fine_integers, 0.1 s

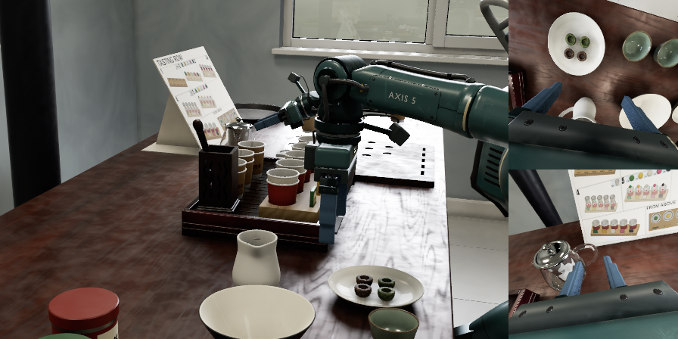R 702 -439 97, 90 6 -42, 7 -100 0, 38. L 381 387 142, 0 0 -100, 0 100 0, 110. Base. Camera 264 1299 476, 24 -93 -27, -97 -26 2
70234,-43863,9673,-26228,-930,-16673,3831,38085,38705,14178,-8,31409,7,11000,0,0,0

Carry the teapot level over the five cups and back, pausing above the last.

70236,-43855,9612,-26241,-939,-16689,3831,38074,38707,14116,-10,31413,3,11000,-13,-9,0
